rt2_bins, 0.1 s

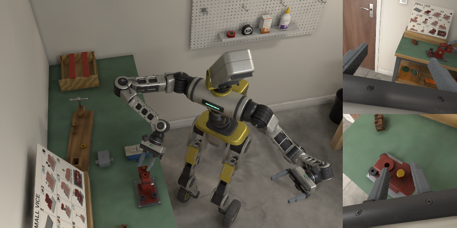R 481 -148 138, 76 0 -65, 1 -100 1, 38. L 326 445 250, 82 -57 -7, -58 -81 -5, 110. Base. Camera 1241 494 1497, -59 -38 -71, -55 84 0

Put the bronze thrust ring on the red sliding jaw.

0 128 122 136 128 128 127 167 128 128 128 128 128 128 0 128 128 128
